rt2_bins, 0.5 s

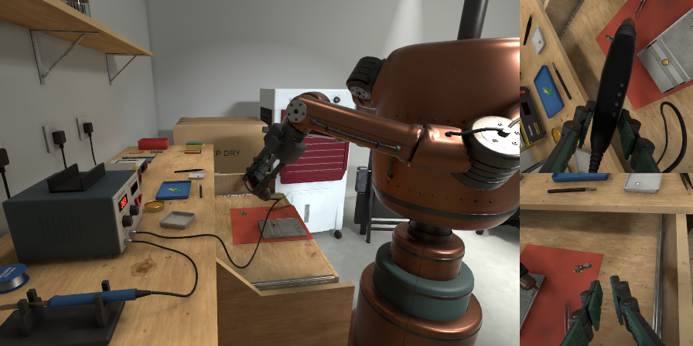R 155 -593 112, 60 -22 -77, -35 -94 0, 16. L 398 -429 189, 7 -60 -80, 13 80 -59, 37. Camera 1009 28 449, -78 -56 -29, -58 81 1

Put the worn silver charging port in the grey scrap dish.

0 149 134 114 128 128 128 225 131 89 155 110 66 98 205
